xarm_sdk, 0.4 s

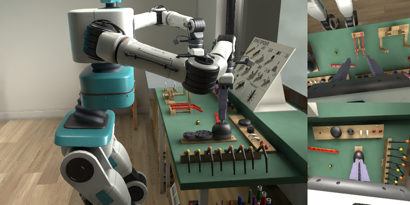R 454 -117 98, 0 0 -100, -16 -99 0, 4. L 410 192 138, 0 0 -100, -2 100 0, 64. Base. Camera 161 -1146 497, 4 95 -31, 100 -5 -2
right.set_servo_cartesian([454.3, -116.5, 97.8, -179.9, 0.2, -9.2])
right.set_gripper_position(28)
left.set_servo_cartesian([409.8, 192.3, 138.4, 179.9, 0.0, -178.9])
left.set_gripper_position(423)
base.move(0.0, 0.0, 0.0)

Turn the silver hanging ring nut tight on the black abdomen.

right.set_servo_cartesian([454.7, -117.0, 97.6, -179.8, -0.1, -63.7])
right.set_gripper_position(2)
left.set_servo_cartesian([410.0, 192.3, 138.3, 179.9, 0.0, -178.9])
